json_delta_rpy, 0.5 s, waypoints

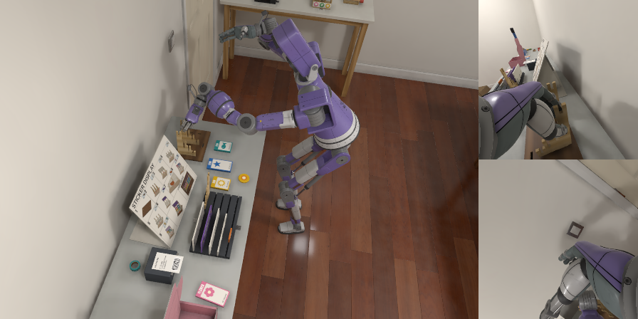R 458 -152 531, 58 81 6, 79 -54 -29, 96, tips 15 -12 123, 21 106 124, 4 106 125, -13 107 122. L 684 66 136, 42 -2 -91, -17 -98 -5, 22, tips 15 -28 125, 24 -64 126, 7 -66 126, -10 -42 61. Base. Camera 492 1613 1675, -4 -65 -76, -100 1 5

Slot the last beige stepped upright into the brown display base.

{"right": {"position": {"x": -0.2, "y": 0.2, "z": 0.1}}, "left": {"position": {"x": -18.6, "y": 1.4, "z": 50.9}, "grip": 0.23, "thumb": {"thumb_x": 0.1, "thumb_y": 0.7, "thumb_z": 0.0}, "index": {"index_x": 0.0, "index_y": -0.7, "index_z": 0.0}, "middle": {"middle_x": -1.2, "middle_y": -0.3, "middle_z": -1.0}, "ring": {"ring_x": 0.0, "ring_y": 1.1, "ring_z": 4.5}}, "base": {"forward": 0.0, "left": 0.2, "turn_left": 0.0}}
